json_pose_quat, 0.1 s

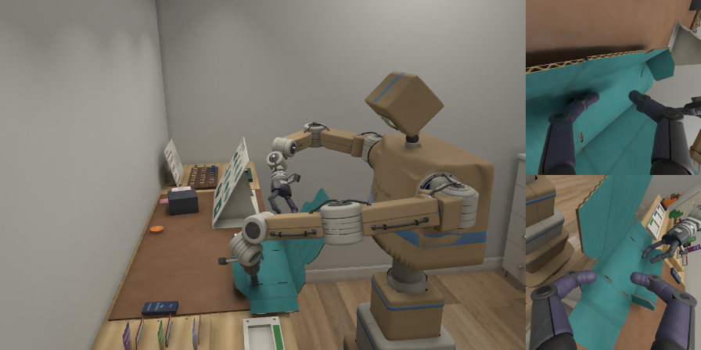R 385 -146 113, -2 80 -60, 71 43 55, 45, tips 0 -31 130, 0 31 131. L 509 54 43, -11 -74 -67, 8 -67 73, 44, tips 0 31 146, 0 -29 147. Base. Camera 560 1184 693, -7 -95 -30, -100 8 -3
{"right": {"position": [0.385, -0.146, 0.113], "rotation": [0.180, -0.343, -0.826, -0.409], "gripper": 0.045, "thumb": [0.000, -0.031, 0.130], "index": [0.000, 0.031, 0.131]}, "left": {"position": [0.509, 0.054, 0.043], "rotation": [0.403, 0.913, 0.015, -0.065], "gripper": 0.044, "thumb": [0.000, 0.031, 0.146], "index": [0.000, -0.029, 0.147]}, "base": [0.000, 0.000, 0.000]}

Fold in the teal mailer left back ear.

{"right": {"position": [0.384, -0.161, 0.095], "rotation": [0.142, -0.296, -0.885, -0.330], "gripper": 0.044, "thumb": [0.000, -0.031, 0.131], "index": [0.000, 0.030, 0.131]}, "left": {"position": [0.509, 0.056, 0.034], "rotation": [0.404, 0.912, 0.018, -0.067], "gripper": 0.080, "index": [0.000, -0.066, 0.145]}}
